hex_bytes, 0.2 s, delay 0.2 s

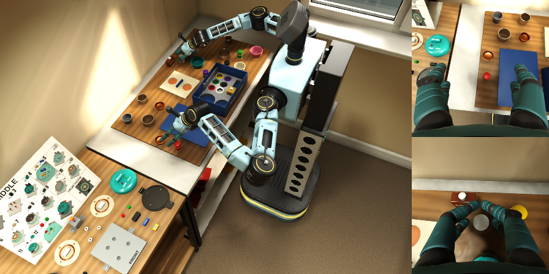R -243 1248 1451, -64 70 31, 43 0 90, 0, tips 19 -8 131, 19 8 131, -19 29 131, -19 -29 131. L -220 1105 816, -56 79 24, 39 0 92, 112, tips 19 66 131, 19 -66 131, -19 -66 131, -19 66 131. Base. Camera 1316, -6 82 57, 100 7 0

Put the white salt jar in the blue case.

800800800800800800FFF8008008008008008008007EF807800817807800800800800800800000800800800800800800800800800800800800800800800
